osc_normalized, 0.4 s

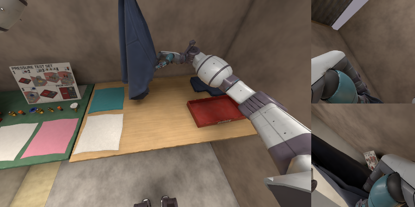R 709 -74 364, -71 69 -14, 70 71 0, 0, tips 21 45 154, 25 68 156, 9 54 93. L 709 29 687, 19 -69 -70, -18 68 -71, 0, tips 19 -45 154, 29 -62 155, 6 -61 155. Base. Camera 158 -9 695, 64 -7 -77, -12 -99 0

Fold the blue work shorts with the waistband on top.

[0.000, 0.000, 0.000, 0.000, 0.000, 0.000, 1.00, 0.007, 0.067, -0.027, 0.010, -0.073, -0.030, 0.000, 0.000, -0.014, 0.000, 0.000, 0.000, 0.000, 0.000, 0.000, 1.00, 0.000, 0.000, 0.000, 0.000, 0.000, 0.000, 0.000, 0.000, 0.000, 0.000, 0.000, 0.000]
